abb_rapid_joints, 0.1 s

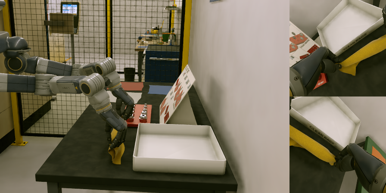R joints -40 80 77 75 -63 -78 -34, 604 -169 79, -20 0 -98, 98 1 -20, 0, tips 14 37 125, 22 50 126, 7 53 126, -13 47 122, -28 49 110. L joints 11 79 -68 65 51 -88 48, 609 36 100, -20 0 -98, -98 -1 20, 0, tips 15 -42 125, 22 -53 127, 3 -51 125, -12 -47 122, -28 -49 109. Torso joints 537. Base. Camera 771 -1197 554, -5 96 -27, 100 6 2
T_ROB_R: MoveAbsJ [-39.6,80.4,77.4,74.9,-63.2,-78.2,-34.1], vmax, fine, tool0;
T_ROB_R: g_MoveTo 0.0;
T_ROB_R: Set_thumb [13.9,37.4,124.7];
T_ROB_R: Set_index [22.0,49.9,125.6];
T_ROB_R: Set_middle [6.9,52.7,126.1];
T_ROB_R: Set_ring [-12.8,47.3,121.8];
T_ROB_R: Set_little [-28.0,48.7,109.6];
T_ROB_L: MoveAbsJ [10.8,79.4,-68.0,65.5,51.2,-88.2,48.4], vmax, fine, tool0;
T_ROB_L: g_MoveTo 0.0;
T_ROB_L: Set_thumb [15.0,-42.3,124.9];
T_ROB_L: Set_index [21.9,-53.3,126.5];
T_ROB_L: Set_middle [3.0,-50.6,125.0];
T_ROB_L: Set_ring [-12.4,-47.2,121.6];
T_ROB_L: Set_little [-28.1,-49.2,109.0];
Set_torso [536.6];
Set_base [0.0,0.0,0.0];

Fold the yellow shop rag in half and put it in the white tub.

T_ROB_R: MoveAbsJ [-40.7,79.4,77.9,77.0,-61.8,-77.3,-35.2], vmax, fine, tool0;
T_ROB_R: Set_thumb [20.1,77.3,103.0];
T_ROB_R: Set_index [17.9,26.8,113.8];
T_ROB_R: Set_middle [5.2,40.4,119.6];
T_ROB_R: Set_ring [-12.8,48.0,121.8];
T_ROB_R: Set_little [-27.7,49.6,109.5];
T_ROB_L: MoveAbsJ [10.5,79.0,-68.3,64.5,50.1,-86.7,48.0], vmax, fine, tool0;
T_ROB_L: Set_thumb [20.5,-83.0,101.4];
T_ROB_L: Set_index [18.6,-27.0,113.9];
T_ROB_L: Set_middle [4.8,-40.3,119.5];
T_ROB_L: Set_ring [-12.0,-46.7,121.3];
T_ROB_L: Set_little [-28.0,-49.0,109.0];
Set_base [-0.2,0.0,0.0];
